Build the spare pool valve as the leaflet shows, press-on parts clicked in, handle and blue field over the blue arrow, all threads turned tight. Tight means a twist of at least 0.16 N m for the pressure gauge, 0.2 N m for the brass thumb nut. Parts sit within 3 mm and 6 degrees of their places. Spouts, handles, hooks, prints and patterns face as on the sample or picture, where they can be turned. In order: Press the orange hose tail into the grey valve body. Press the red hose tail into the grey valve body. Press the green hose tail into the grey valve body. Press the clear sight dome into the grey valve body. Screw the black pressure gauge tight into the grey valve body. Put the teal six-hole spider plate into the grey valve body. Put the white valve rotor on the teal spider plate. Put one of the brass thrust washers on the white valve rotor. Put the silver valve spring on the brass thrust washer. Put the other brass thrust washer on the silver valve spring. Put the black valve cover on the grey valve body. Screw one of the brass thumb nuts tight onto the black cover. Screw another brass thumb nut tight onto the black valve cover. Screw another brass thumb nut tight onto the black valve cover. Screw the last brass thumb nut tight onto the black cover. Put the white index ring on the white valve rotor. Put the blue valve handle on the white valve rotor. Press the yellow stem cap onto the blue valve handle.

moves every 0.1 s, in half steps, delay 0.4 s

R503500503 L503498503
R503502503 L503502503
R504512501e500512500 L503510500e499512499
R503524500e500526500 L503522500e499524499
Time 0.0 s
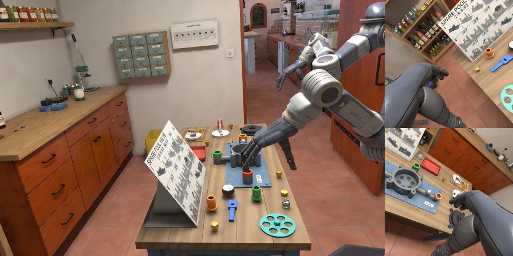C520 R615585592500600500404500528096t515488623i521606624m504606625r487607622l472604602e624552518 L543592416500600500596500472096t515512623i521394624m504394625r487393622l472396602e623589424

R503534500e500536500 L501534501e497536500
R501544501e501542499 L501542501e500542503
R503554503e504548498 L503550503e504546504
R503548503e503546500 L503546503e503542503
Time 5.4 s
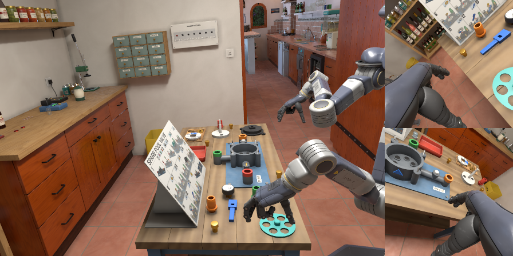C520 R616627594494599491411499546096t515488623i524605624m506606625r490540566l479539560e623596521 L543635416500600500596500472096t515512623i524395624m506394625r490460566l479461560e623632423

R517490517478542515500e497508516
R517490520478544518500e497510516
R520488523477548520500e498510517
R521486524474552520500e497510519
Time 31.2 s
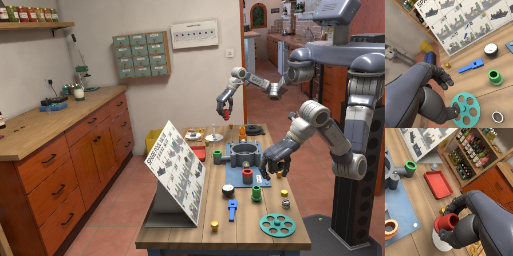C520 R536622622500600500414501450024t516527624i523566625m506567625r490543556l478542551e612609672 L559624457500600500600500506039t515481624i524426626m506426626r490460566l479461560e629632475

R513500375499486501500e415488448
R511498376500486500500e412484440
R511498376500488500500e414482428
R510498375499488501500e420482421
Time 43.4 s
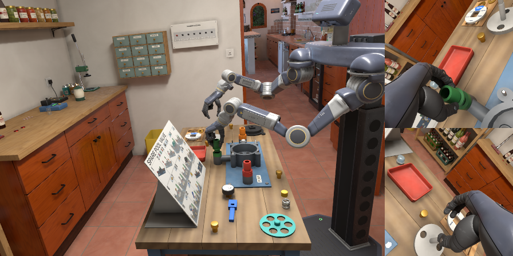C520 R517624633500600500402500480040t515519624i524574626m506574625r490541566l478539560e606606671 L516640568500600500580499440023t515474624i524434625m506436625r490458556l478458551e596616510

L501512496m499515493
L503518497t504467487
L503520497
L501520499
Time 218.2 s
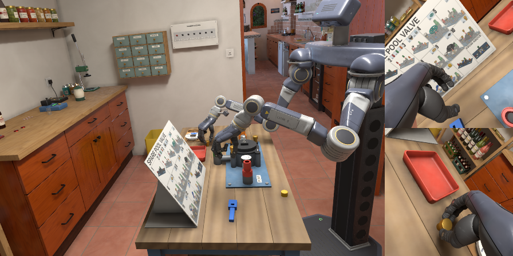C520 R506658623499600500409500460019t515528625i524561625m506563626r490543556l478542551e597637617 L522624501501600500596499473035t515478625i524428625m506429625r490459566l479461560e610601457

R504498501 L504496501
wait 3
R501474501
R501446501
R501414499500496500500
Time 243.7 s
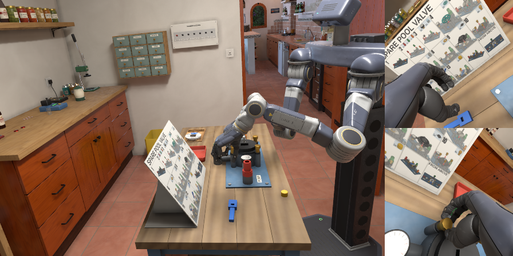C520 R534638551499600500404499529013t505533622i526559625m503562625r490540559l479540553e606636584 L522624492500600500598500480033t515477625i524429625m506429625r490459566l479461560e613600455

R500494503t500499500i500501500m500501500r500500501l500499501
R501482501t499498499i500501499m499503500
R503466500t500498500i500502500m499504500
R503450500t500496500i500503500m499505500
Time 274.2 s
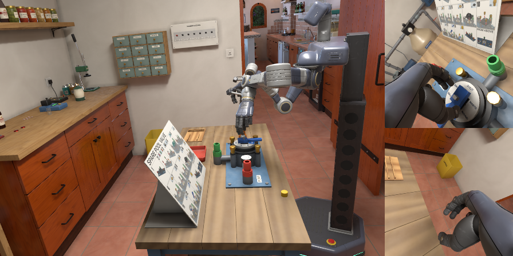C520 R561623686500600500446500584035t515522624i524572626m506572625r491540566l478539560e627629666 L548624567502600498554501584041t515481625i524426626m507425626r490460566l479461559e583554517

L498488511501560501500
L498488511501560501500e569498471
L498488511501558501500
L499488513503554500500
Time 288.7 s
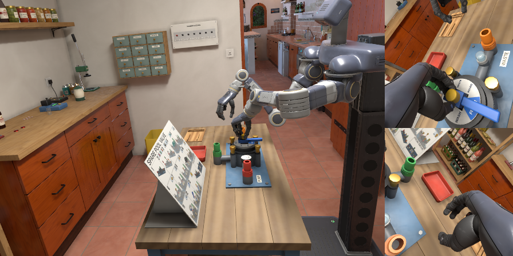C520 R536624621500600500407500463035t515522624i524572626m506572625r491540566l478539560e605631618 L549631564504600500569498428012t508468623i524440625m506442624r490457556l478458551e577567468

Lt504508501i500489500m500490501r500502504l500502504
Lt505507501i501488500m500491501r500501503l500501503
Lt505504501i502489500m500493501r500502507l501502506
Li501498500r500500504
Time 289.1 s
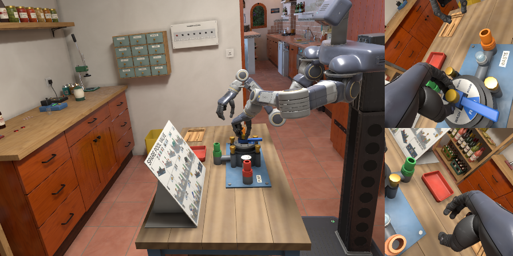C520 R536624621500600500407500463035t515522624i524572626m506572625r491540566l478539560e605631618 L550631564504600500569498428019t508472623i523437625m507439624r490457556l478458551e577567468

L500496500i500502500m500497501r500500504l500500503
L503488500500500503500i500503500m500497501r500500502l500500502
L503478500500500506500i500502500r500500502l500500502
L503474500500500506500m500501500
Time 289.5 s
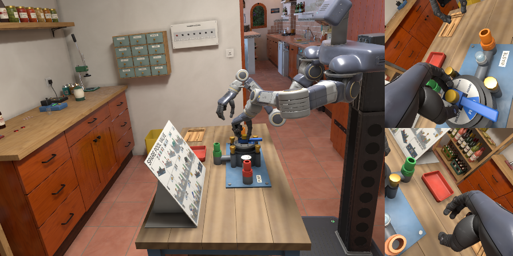C520 R536624621500600500407500463035t515522624i524572626m506572625r491540566l478539560e605631618 L550632564504600500569498428036t514479624i524425625m506430625r490459562l479461557e577567468

L504476501499500504500m500501500r500501501
L504486501r500501501
hold
Lr500500501
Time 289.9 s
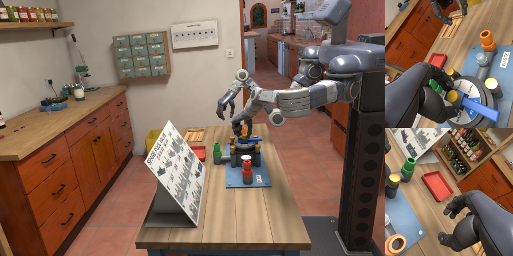C520 R536624621500600500407500463035t515522624i524572626m506572625r491540566l478539560e605631618 L549628564501600500569499428036t514479624i524428625m506427626r490459564l478461559e577565467

Lt501500500
Lt501496500i500504500m500505500
L503498500t501488500i500512500m500512500
Lt500488500i500512500m500512500
Lt500490500i500506500m500506500
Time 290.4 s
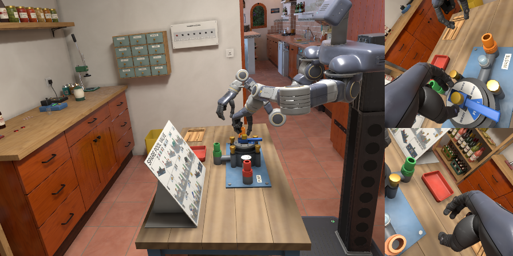C520 R536624621500600500407500463035t515522624i524572626m506572625r491540566l478539560e605631618 L550626564500600500569500428035t514479624i524428625m506428625r490460566l478461559e577564467

Lt500496500i500504500m500504500
Lt500498499i500503499m500503499
Lt501488496i499509498m500508497r500500498l501500499
Lt500499500i500501500m500500499r500501500l501500500
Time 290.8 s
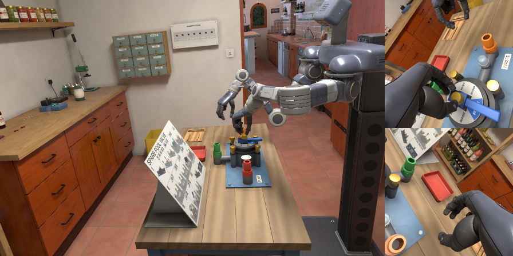C520 R536624621500600500407500463035t515522624i524572626m506572625r491540566l478539560e605631618 L550626564500600500569500428011t515466624i524439626m506440626r490460566l478461559e577564467

Lm500498501
Lr500500501
hold
hold
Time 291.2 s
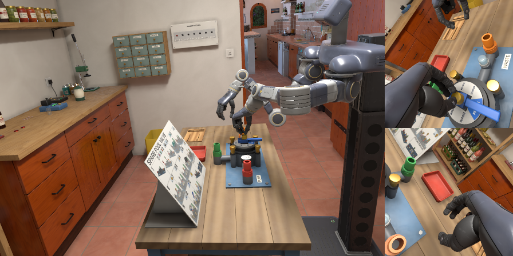C520 R536624621500600500407500463035t515522624i524572626m506572625r491540566l478539560e605631618 L550626564500600500569500428000t516459622i523445625m506445624r490460565l479461559e577564467

L501504501
L501508501e497502503
L503510500e499502501
L501510499e500504497
L501514499e499508501
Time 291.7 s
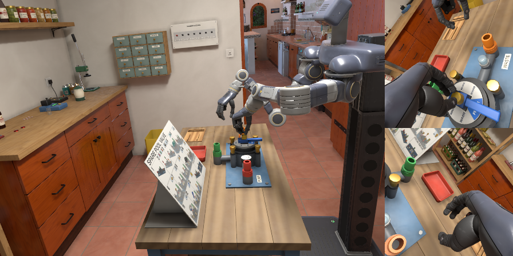C520 R536624621500600500407500463035t515522624i524572626m506572625r491540566l478539560e605631618 L550626564500600500569500428007t515464624i524442625m506442625r490460566l479461559e577564467

L501518499
L501520499500500500500
L500524500
L501528499m500501499
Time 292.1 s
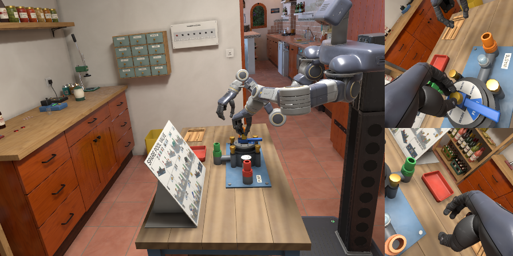C520 R536624621500600500407500463035t515522624i524572626m506572625r491540566l478539560e605631618 L550628564500600500569500428009t514465624i524442626m506441626r490460566l479461559e577564467

L501534499
L500538497t502499501m500502499
L499500499t503501501m500502499
Lt503494499i499505498m500505498r500500499
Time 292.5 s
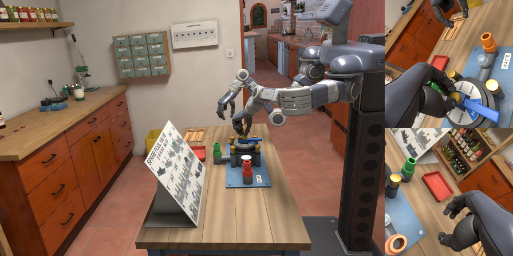C520 R537624621500600500407500463035t515522624i524572626m506572625r491540566l478539560e605631618 L550628564499600501569501428009t513465624i524441626m506440626r490460566l479461559e577565468

Lt502488495i498509497m499508496r500500497l500500498
Lt501486496i499507498m499506498
Lt501493498i500502500m500501500r500500497l500500497
Lr500499497
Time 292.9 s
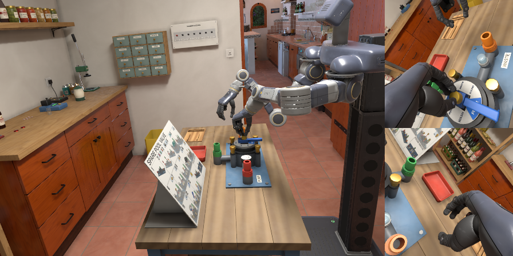C520 R536624621500600500407500463035t515522624i524572626m506572625r491540566l478539560e605631618 L549627565500600500569500428009t515466625i524443625m506442625r490460566l479461559e577565468

L504504501l500499498
L506496500
L507490498r500499498l500499498
L506490500t500503501i500497500m500496501r500500501l501500500
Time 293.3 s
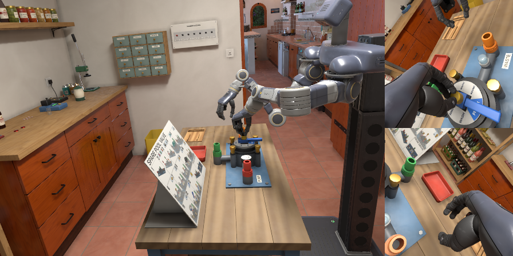C520 R536624621500600500407500463035t515522624i524572626m506572625r491540566l478539560e605631618 L549627564500600500569501428003t515464624i523445625m506446624r490460562l479461556e577565467

Lr500502504l501502503
Lm500497501r500502504
Lr500501503
Lr500500502l500500502
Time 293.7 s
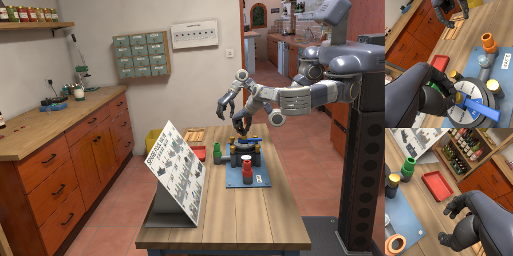C520 R536624621500600500407500463035t515522624i524572626m506572625r491540566l478539560e605631618 L550626564500600500569500428000t516460623i523446625m506444624r490459560l479459554e578564467

L503498500t500504500i500496500m500496500
L503484500t500512500i500488500m500488500r500499501
L503468500t500520500i500480500m500480500
L503452500t500517500i500483500
L501442501
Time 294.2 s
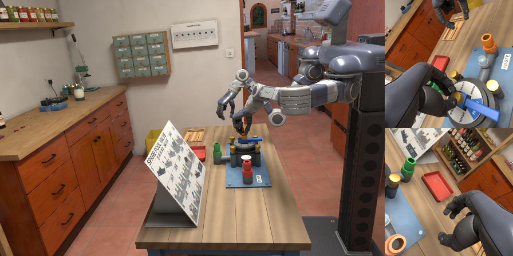C520 R536624621500600500407500463035t515522624i524572626m506572625r491540566l478539560e605631618 L550626564500600500569500428009t515465624i524441625m506441625r491461565l479461559e578564467

L501448501e504470501
L503460500e506472500
L503478500e503488500
hold
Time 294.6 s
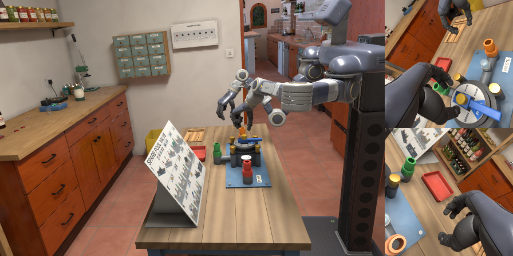C520 R536624621500600500407500463035t515522624i524572626m506572625r491540566l478539560e605631618 L550616564500600500569500428047t515484624i524422625m506421625r491460566l479461559e579560466

hold
hold
hold
hold
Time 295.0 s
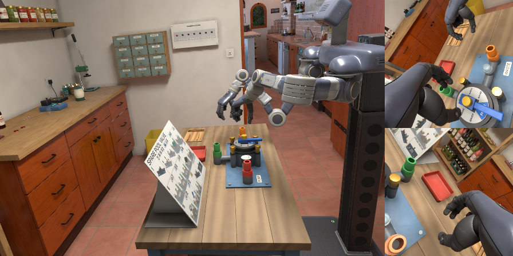C520 R536624621500600500407500463035t515522624i524572626m506572625r491540566l478539560e605631618 L550611564500600500569500428049t515486624i524421625m506421625r491460566l479461559e579556466

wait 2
L495502482500498500500
L483504458500496500500
L472508432500488500500
L465510413500480500500e550510450
L461512403500476500500e557506449
L457510398500474500500e558510453
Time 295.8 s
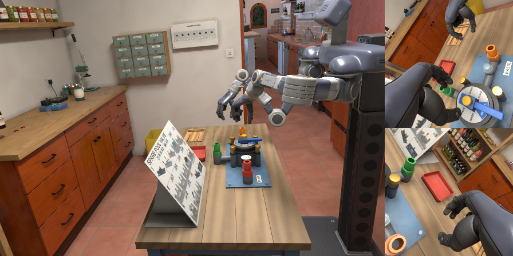C520 R536624621500600500407500463035t515522624i524572626m506572625r491540566l478539560e605631618 L549612561500600500570500429050t515486624i524421625m506421625r491460566l479461559e582557463

L457512398500474500500e556514459
L457512398499474501500e549510469
L456512399497472500500e542512474
L456512399499474499500e538510478
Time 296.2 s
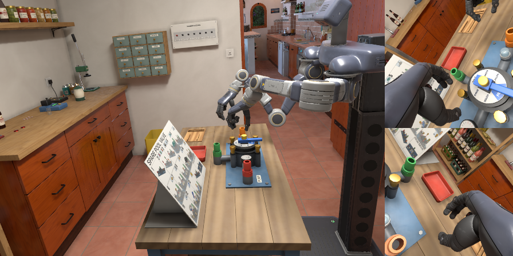C520 R536624621500600500407500463035t515522624i524572626m506572625r491540566l478539560e605631618 L540614542500600501580500440050t515486624i524421625m506421625r491460566l479461559e594560452

L459516405500476500500e530514484
L464522414499478501500e525514487
L477528439499486501500
L487528467
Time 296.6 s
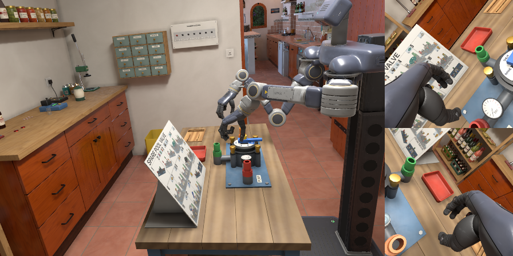C520 R536624621500600500407500463035t515522624i524572626m506572625r491540566l478539560e605631618 L531617519500600500591500458050t515486624i524421625m506421625r491460566l479461559e605562446

L495516488
hold
L503498503
hold
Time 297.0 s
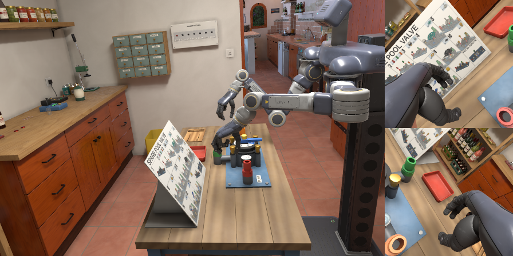C520 R536624621500600500407500463035t515522624i524572626m506572625r491540566l478539560e604631618 L524622502500600500595500470050t515486624i524421625m506421625r491460566l479461559e609566443

hold
hold
hold
L502496504
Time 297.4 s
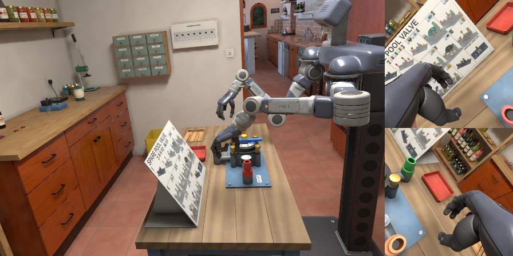C520 R536624621500600500407500463035t515522624i524572626m506572625r491540566l478539560e604631618 L523624501500600500595500470050t515486624i524421625m506421625r491460566l479461559e609567443

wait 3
R505478494500498500500t500503500i500497499m501499500
R510460480500494500500t501510499i499494499m500496499r500501498l501501498
R521464446500484500500t501504500i500497500m500498500r499500500l501500500
R532478416500472500500t500498500i500502500m500500501
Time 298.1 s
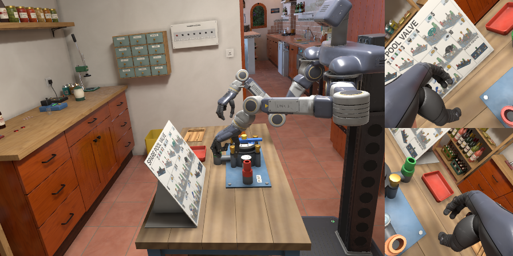C520 R536624621500600500407500463035t515522624i524572626m506572625r491540566l478539560e604631618 L523624502500600500595500469050t515486624i524421625m506421625r491460566l479461559e609567444

R540494399500464500500r500500501l500500501 L503498500
R542506393500462500500m500501500
R541512391500460500500
R541512391497460500500
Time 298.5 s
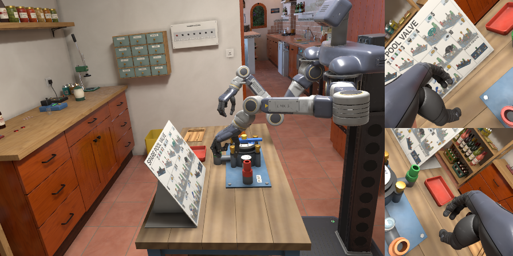C520 R539618613500600500411500455026t515528624i524568625m506569625r490540565l479539559e602629615 L523624502500600500595500469050t515486624i524421625m506421625r491460566l479461559e609567444

R542512393497460500500
R542512393500460500500
R541514391500460500500
R541514391499460499500
